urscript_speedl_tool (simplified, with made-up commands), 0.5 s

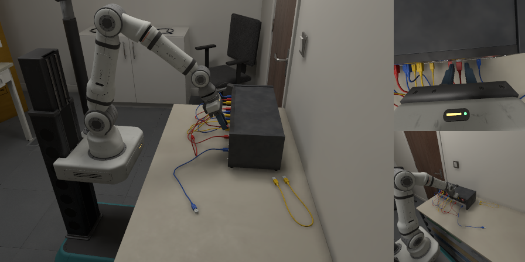R 103 622 1099, 42 91 -5, -12 0 -99, 24. Base. Camera 745, -1 51 86, 100 1 0

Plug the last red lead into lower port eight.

speedl(in_tool([0.000, 0.000, 0.000, 0.00, 0.00, 0.00]), a=5)
rq_move(255)
set_base([0.000, 0.000, 0.000])
